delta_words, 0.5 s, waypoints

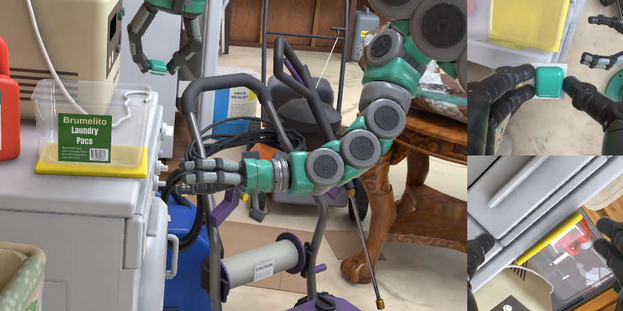R -36 509 1244, -98 9 -17, 9 -60 -80, 101, tips 0 -60 146, 12 58 147, -12 58 147. L -96 284 1172, -21 97 14, 95 17 25, 26, tips 0 25 145, 12 -18 147, -12 -17 147. Camera 1379, 3 34 94, 100 -9 0

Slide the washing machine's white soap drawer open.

R right 9 down 46 near 19 tipnear 36 cw 2 tipleft 4 close 32t500513500i500479500m500478500 L right 0 close 16t500495498i500504499m500503498
